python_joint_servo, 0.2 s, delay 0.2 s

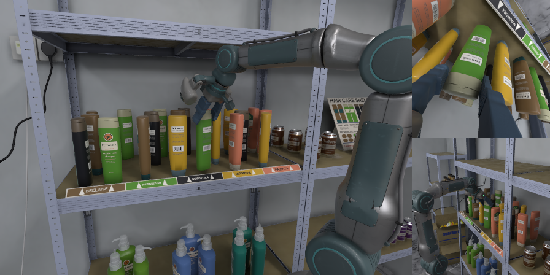R joints -26 -11 102 -2 49 3, 479 214 1218, 59 26 -76, -41 91 0, 63. Torso joints 43. Base. Camera -294 428 1333, 93 -30 -22, -30 -95 1
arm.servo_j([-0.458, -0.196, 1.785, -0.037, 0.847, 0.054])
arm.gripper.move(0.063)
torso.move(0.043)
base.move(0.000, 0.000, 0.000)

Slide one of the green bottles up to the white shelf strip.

arm.servo_j([-0.473, -0.217, 1.804, -0.089, 0.842, 0.121])
arm.gripper.move(0.054)
